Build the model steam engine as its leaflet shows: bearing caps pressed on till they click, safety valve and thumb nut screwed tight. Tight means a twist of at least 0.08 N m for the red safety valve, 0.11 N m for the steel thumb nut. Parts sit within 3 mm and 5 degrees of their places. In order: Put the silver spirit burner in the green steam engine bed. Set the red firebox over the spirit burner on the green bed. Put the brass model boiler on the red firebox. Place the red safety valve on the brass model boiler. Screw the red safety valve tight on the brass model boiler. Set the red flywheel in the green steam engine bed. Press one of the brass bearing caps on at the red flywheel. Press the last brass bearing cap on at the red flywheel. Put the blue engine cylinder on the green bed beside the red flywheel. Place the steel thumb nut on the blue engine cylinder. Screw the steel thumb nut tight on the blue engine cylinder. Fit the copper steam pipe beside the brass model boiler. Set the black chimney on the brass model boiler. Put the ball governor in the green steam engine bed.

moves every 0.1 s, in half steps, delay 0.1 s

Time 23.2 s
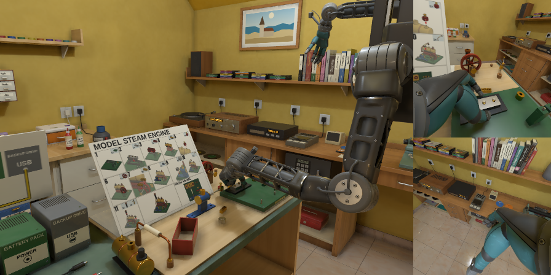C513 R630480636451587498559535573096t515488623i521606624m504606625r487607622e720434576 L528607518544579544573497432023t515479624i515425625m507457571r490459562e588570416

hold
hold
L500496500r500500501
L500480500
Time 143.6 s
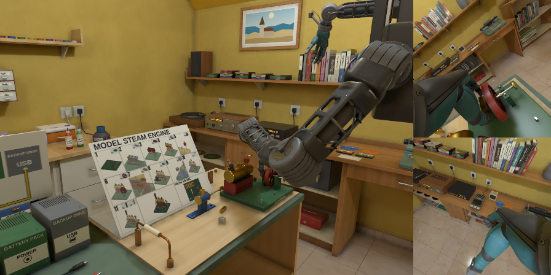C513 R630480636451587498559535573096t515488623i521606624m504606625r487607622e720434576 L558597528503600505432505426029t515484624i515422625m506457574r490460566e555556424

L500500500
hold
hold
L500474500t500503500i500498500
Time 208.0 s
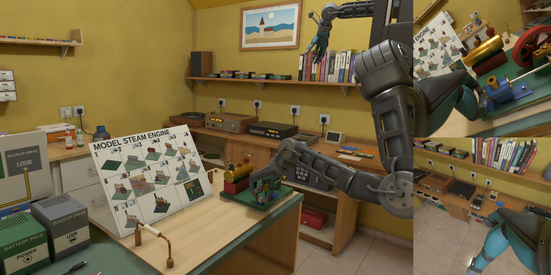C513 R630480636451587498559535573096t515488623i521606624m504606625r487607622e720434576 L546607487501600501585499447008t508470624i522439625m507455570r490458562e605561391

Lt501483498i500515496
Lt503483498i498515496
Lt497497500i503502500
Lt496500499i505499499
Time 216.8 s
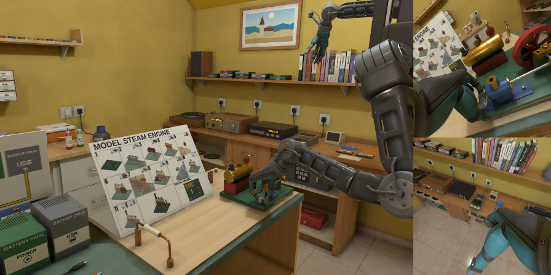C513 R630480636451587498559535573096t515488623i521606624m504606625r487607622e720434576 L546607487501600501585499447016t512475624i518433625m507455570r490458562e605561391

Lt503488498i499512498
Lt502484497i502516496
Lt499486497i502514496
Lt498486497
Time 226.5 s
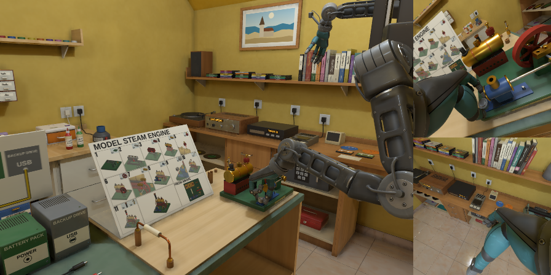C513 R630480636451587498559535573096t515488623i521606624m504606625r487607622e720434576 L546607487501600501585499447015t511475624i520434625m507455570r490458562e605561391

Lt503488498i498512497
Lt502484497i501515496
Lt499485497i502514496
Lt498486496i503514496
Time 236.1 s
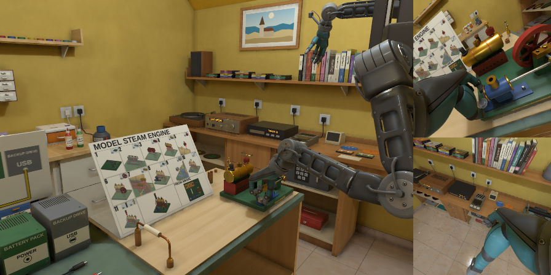C513 R630480636451587498559535573096t515488623i521606624m504606625r487607622e720434576 L546607487501600501585499447014t508474624i522434625m507455570r490458562e605561391

Lt507496499i494505499
Lt503488498i499512498
Lt502484497i501516496
Lt499486497i502514496
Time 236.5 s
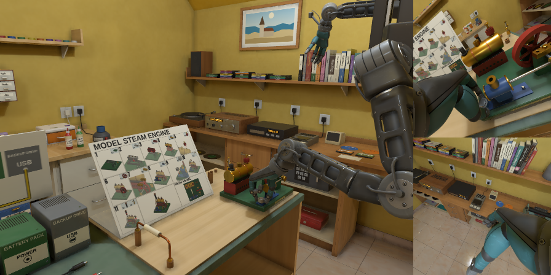C513 R630480636451587498559535573096t515488623i521606624m504606625r487607622e720434576 L546607487501600501585499447010t515472624i516438625m507455570r490458562e605561391

Lt498486497
Lt498486496i504513495
Lt498485496i504514495
Lt498484496
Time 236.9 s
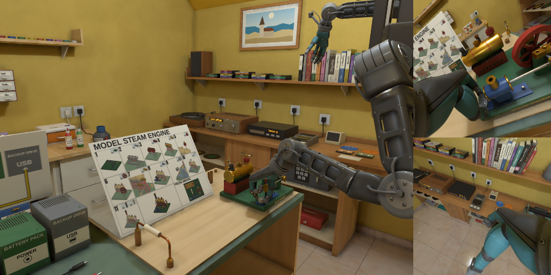C513 R630480636451587498559535573096t515488623i521606624m504606625r487607622e720434576 L546607487501600501585499447009t511471624i519438625m507455570r490458562e605561391

Lt499483497i503515496
Lt499483497
Lt500483497i501515496
Lt502483497i499515495
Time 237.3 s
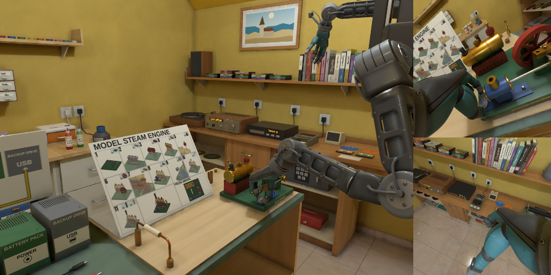C513 R630480636451587498559535573096t515488623i521606624m504606625r487607622e720434576 L546607487501600501585499447005t506469625i525441625m507455570r490458562e605561391

Lt496497500i504502500
Lt494499500i505499500
Lt495501500i504498500
Lt500504499i500495499
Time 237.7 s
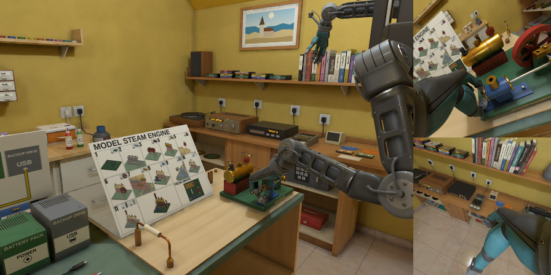C513 R630480636451587498559535573096t515488623i521606624m504606625r487607622e720434576 L546607487501600501585499447004t500468625i531442625m507455570r490458562e605561391

Lt507507500i493493500
Lt513507500i487492500
Lt514506500i487495500
Lt509499499i492501499
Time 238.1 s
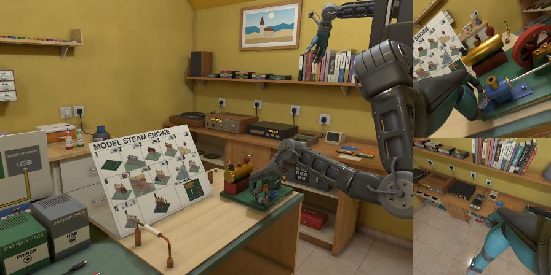C513 R630480636451587498559535573096t515488623i521606624m504606625r487607622e720434576 L546607487501600501585499447015t511475625i519433625m507455570r490458562e605561391

Lt504491498i497509498
Lt502485497i501515497
Lt498485497i501515497
Li502514497
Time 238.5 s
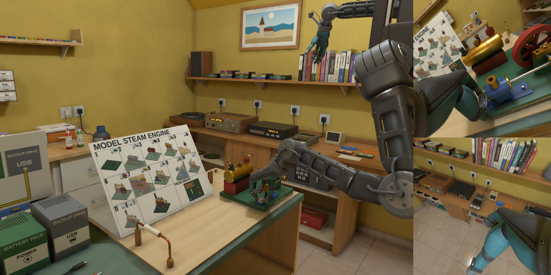C513 R630480636451587498559535573096t515488623i521606624m504606625r487607622e720434576 L546607487501600501585499447010t515472624i516438625m507455570r490458562e605561391

Li503513496
Lt498485496i504514495
Lt497484496i504514495
L500502500t497483496i504514495
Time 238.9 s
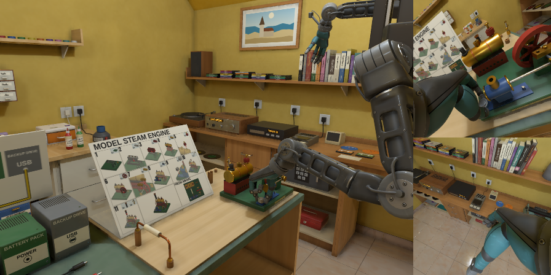C513 R630480636451587498559535573096t515488623i521606624m504606625r487607622e720434576 L546607487501600501585499447009t513471624i519439625m507455570r490458562e605561391

Lt497482497i503515496
Lt498482497
Lt499482497i499515496
Lt502486498i499511497
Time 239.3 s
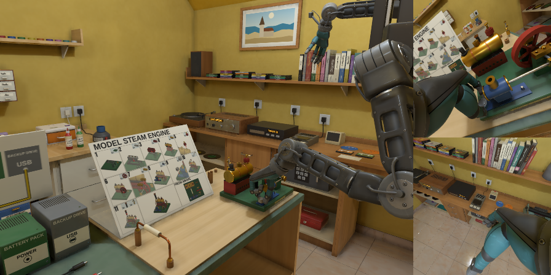C513 R630480636451587498559535573096t515488623i521606624m504606625r487607622e720434576 L546607487502600501585499447005t507469625i525442625m507455570r490458562e605561391

Lt499491498i501506497
Lt493496498i503500499
Lt490499498i504497499
Lt494501499i501494501
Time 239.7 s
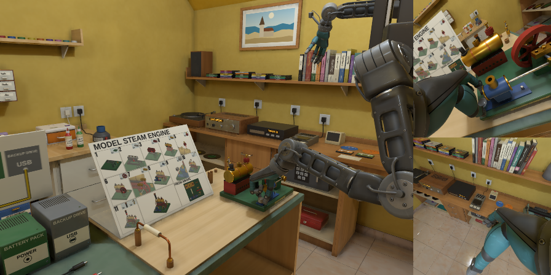C513 R630480636451587498559535573096t515488623i521606624m504606625r487607622e720434576 L546607487501600501585499447004t501468624i529443624m507455570r490458562e605561391

Lt504506500i495492501
Lt512507500i489492500
Lt514506500i487495500
Lt499499500i501500500
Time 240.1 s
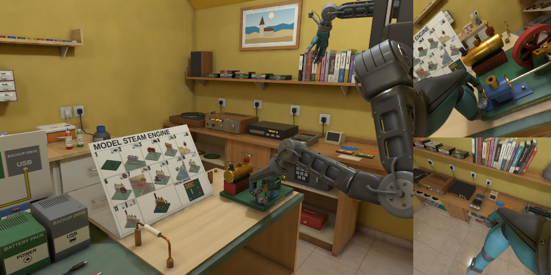C513 R630480636451587498559535573096t515488623i521606624m504606625r487607622e720434576 L546607487501600501585499447015t510474624i520434625m507455570r490458562e605561391

Lt503500500i498498501m500501503r500501503
Lt504500500i497498500m500501504r500501504
Li493498500r500502504
L500496500500494500500r500501502
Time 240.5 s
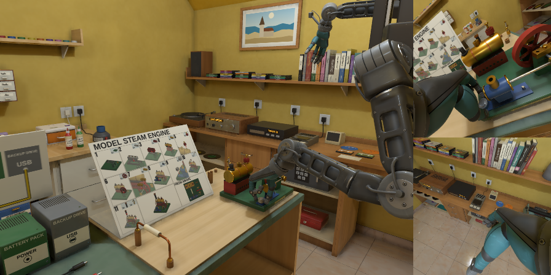C513 R630480636451587498559535573096t515488623i521606624m504606625r487607622e720434576 L546607487501600501585499447015t514474625i517432625m507456574r490459565e605561391

L500492500500486500500
L500488500500480502500
L500486500500476502500
L500486500500476502500
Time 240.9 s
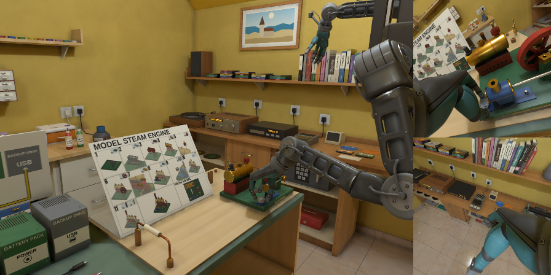C513 R630480636451587498559535573096t515488623i521606624m504606625r487607622e720434576 L545605487500600501591500458016t515475625i515432625m507456574r490460566e610563395

L500486502500476502500
L500490502500484500500
hold
hold
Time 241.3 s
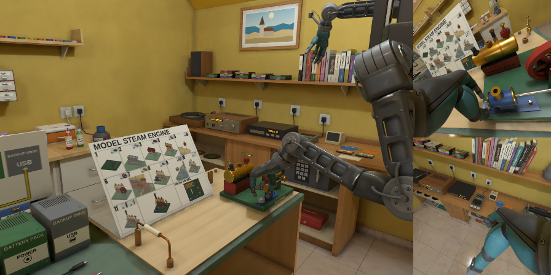C513 R630480636451587498559535573096t515488623i521606624m504606625r487607622e720434576 L545603487500600501595500469016t515475625i515432625m507456574r490460566e613565399

hold
hold
Lt500502501i500497501m500500502
Lt500511501i500490501m499498515
Lt500523502i504477502m498481539
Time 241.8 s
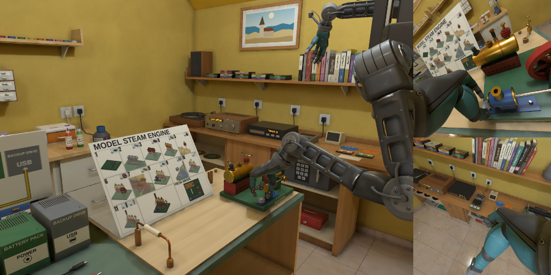C513 R630480636451587498559535573096t515488623i521606624m504606625r487607622e720434576 L545603487500600501595500469020t515478625i515428626m506457578r490460566e613565399

Lt500528500i504472500m498456547
Lt500526497i506478498m500446535
Lt500517496i506485496m502459513
Li504492498m502479501
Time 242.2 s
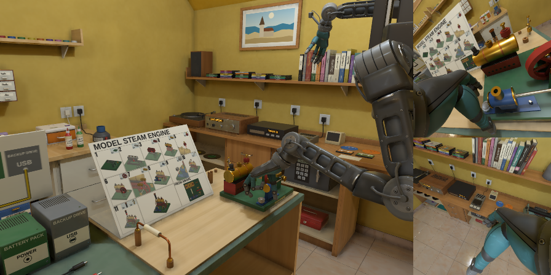C513 R630480636451587498559535573096t515488623i521606624m504606625r487607622e720434576 L545603487500600501595500469091t515508624i522399625m505405626r490460566e613565399

Lt500504499m501488499
Lt500497501i500502501m500502500
L500502500t500484501i500515501m500512500
L500504498t500489501i500511501m500512500
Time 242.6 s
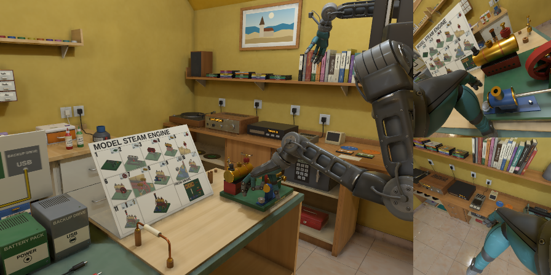C513 R630480636451587498559535573096t515488623i521606624m504606625r487607622e720434576 L545603487500600501595500469091t515507624i523400626m506402626r490460566e613565399

L500506498t500488500i500511500m500511500
L500508500498498502500t500490500i500510500m500512500
L500508500t500488500i500511500m500512500
L500506500500500500500t500488500i500510500m500512500
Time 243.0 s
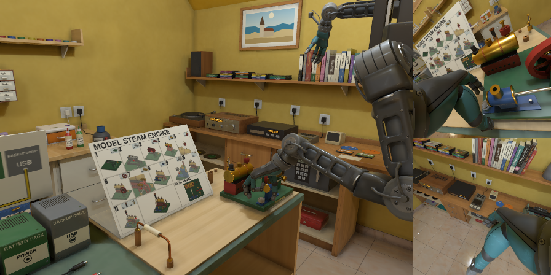C513 R630480636451587498559535573096t515488623i521606624m504606625r487607622e720434576 L545605487499600500595501470060t515492625i523415626m506417625r490460566e614565400

L500506498t500490500i500510500m500512500
L500506500t500490500i500511500m500505500
L500506502t500492500i500505500m500505500
L498506500t500497500i500505500
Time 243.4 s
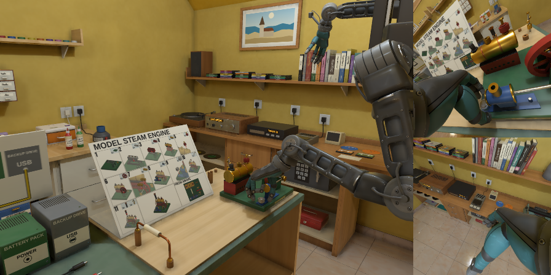C513 R630480636451587498559535573096t515488623i521606624m504606625r487607622e720434576 L545606487500600500595500470038t515480625i523427626m506427626r490460566e614565400

Lm500501500
Lt500495499i500506499m500503499
Lt500498499i500502499m500502499
Lt500498500m500501500
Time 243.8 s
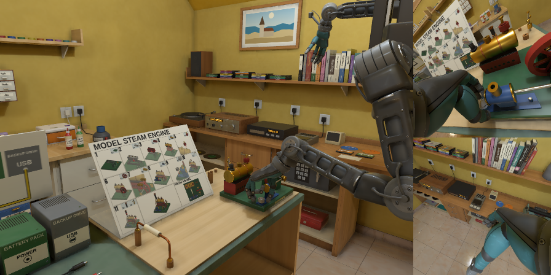C513 R630480636451587498559535573096t515488623i521606624m504606625r487607622e720434576 L545607486500600500595500470030t515476624i523431625m506430625r490460566e614565399

Li500498500
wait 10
L500502502t500495500i500504500m500505500
hold
Lt500495500i500504500m500505500
Lt500500499i500504500m500505500
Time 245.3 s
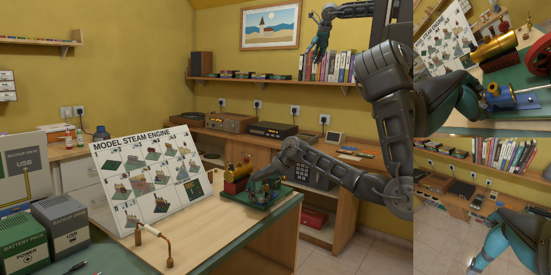C513 R630480636451587498559535573096t515488623i521606624m504606625r487607622e720434576 L545607487500600500595500470025t515474625i523433625m506434625r490460566e614565400

L500500500t500501500i500504500m500505500
Li500504500m500505500
Li500504500m500505500
Li500504500m500501500
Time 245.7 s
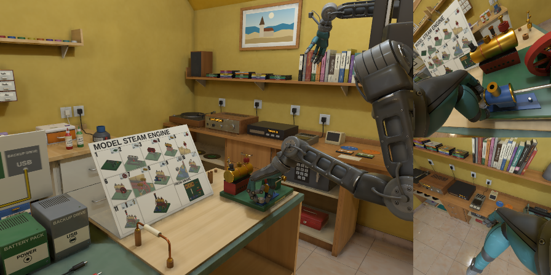C513 R630480636451587498559535573096t515488623i521606624m504606625r487607622e720434576 L545607487500600500595500470022t515475625i523437625m506439626r490460566e614565400

Li500504500
Li500504500
Lt501494499i500501500m500504499
Lt501486497i499504498m500507497r500500498
Lt502479494i499508496m500510495r500500497
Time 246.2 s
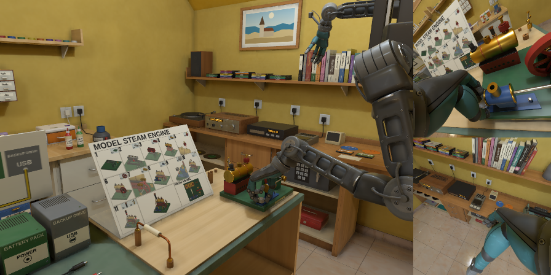C513 R630480636451587498559535573096t515488623i521606624m504606625r487607622e720434576 L545607487500600500595500470018t515473625i524440626m506440626r490460566e614565400

Lt501482495
Lt501486496i499507498m499508497r500500497
Lr500500497
hold
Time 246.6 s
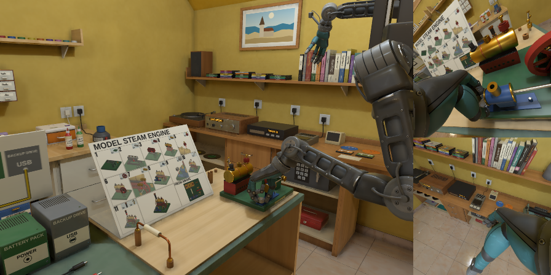C513 R630480636451587498559535573096t515488623i521606624m504606625r487607622e720434576 L545607487500600500595500470017t515472624i524441625m506440625r490460562e614565400

Lr500500497
hold
L500500500500504500500r500499497
L500500500500514500500
L500498500500520500500
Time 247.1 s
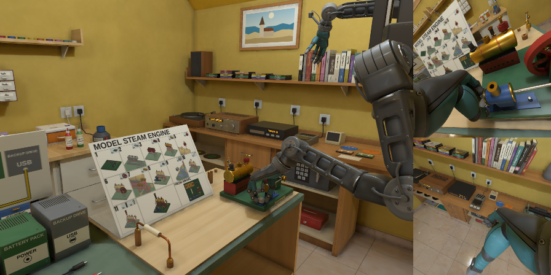C513 R630480636451587498559535573096t515488623i521606624m504606625r487607622e720434576 L545607487500600500594500465017t516472624i524441625m506441625r490459558e613564398

L500500502500522500500t500486497r500499499
L500500502500520500500t499485496e469486473
L500500502500520500500t498483495i498508497m500508496r500499499
L500500500500520498500t498480494i498509497m500509496r500499499
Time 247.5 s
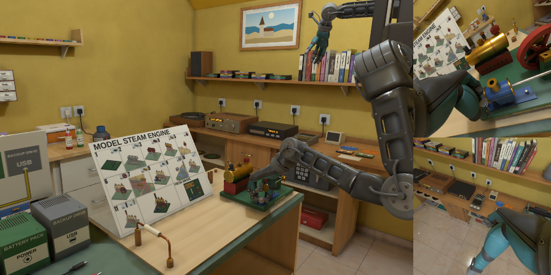C513 R630480636451587498559535573096t515488623i521606624m504606625r487607622e720434576 L545607487500600500588501452017t517473625i524441625m505441625r490458557e607562393

L500500500500522498500
L500500500500518500500t497480494
L500500500500512500500i499510496
L500500500500508500500
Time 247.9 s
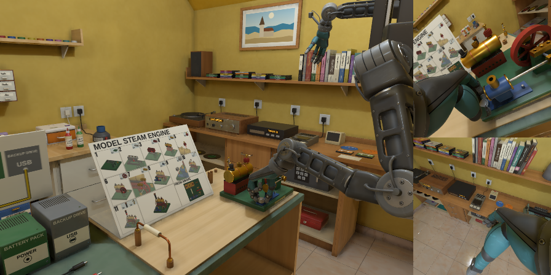C513 R630480636451587498559535573096t515488623i521606624m504606625r487607622e720434576 L545607487500600500581500442017t518473625i523440625m505442625r490457556e602559389

L500500500500508500500t495480493
L500500500500508500500
L498500500500508500500
L498500500500508500500
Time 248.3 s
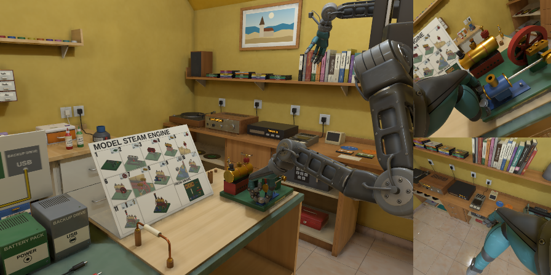C513 R630480636451587498559535573096t515488623i521606624m504606625r487607622e720434576 L545607487500600500578500437016t518472624i524441625m505442625r490457556e600558388

L498500500500508500500t494480494i498509497
L498500500500506500500
L500500500500506500500
L500500502500508500500t498484495i498508497m501506497
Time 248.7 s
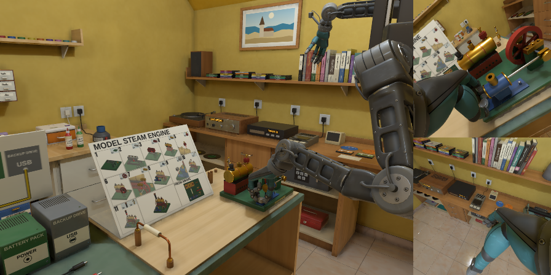C513 R630480636451587498559535573096t515488623i521606624m504606625r487607622e720434576 L545607487500600500575500434016t513472624i524440625m505442625r490457556e598557386

L500500502500508500500t499482495i498509497m500507497
L500500500500510500500t500481494m500508496
L502500500500516500500t500480494m500507497
L500500500500516500500i498510497
